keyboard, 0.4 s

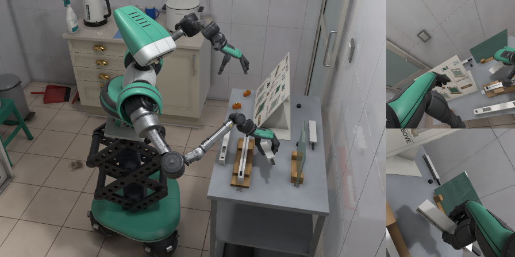R 318 1169 1337, 25 93 -26, 96 -19 23, 26, tips 16 25 124, 21 66 125, 4 65 125, -12 63 122, -28 63 109. L 172 920 1599, 0 100 0, -100 0 -6, 96, tips 15 12 123, 21 -106 124, 4 -106 125, -13 -107 122, -28 -104 102. Base. Camera 2049, -1 61 79, 100 1 0

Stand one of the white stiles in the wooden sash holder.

R> a35 r33 s18 k18 q6 l14 x15 thumb -2 -1 0 ring 0 1 0
